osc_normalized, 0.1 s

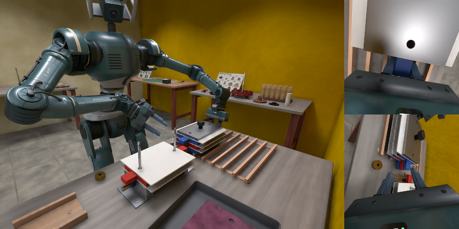R 370 -20 118, 66 50 -56, 51 26 82, 48. L 485 258 39, -3 -26 -96, -99 11 0, 32. Base. Camera 828 -519 406, -59 74 -31, 78 63 2

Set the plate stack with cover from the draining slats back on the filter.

[0.050, 0.010, 0.000, -0.016, 0.145, -0.065, 0.13, 0.000, 0.000, 0.000, 0.000, 0.000, 0.000, 0.99, 0.000, 0.000, 0.000]
